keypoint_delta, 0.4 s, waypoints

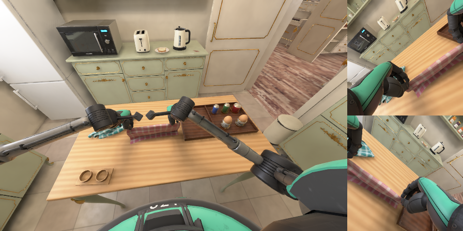R -6 444 357, 0 100 1, -20 -1 98, 0, tips 15 44 122, 20 56 125, 4 56 124, -12 53 122, -28 55 110. L -205 444 327, 0 100 1, 9 1 -100, 0, tips 16 -46 121, 21 -58 125, 4 -55 124, -12 -53 121, -27 -55 109. Base. Head -8 46. Camera 564, 0 74 67, 100 0 0

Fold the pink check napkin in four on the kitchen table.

R511555435491499550492491550t502511495i499491497m500499500r500500500l500500500 L507556435496497552496489551t502489496i499509497m500502499r500499500l500500500 B500500500
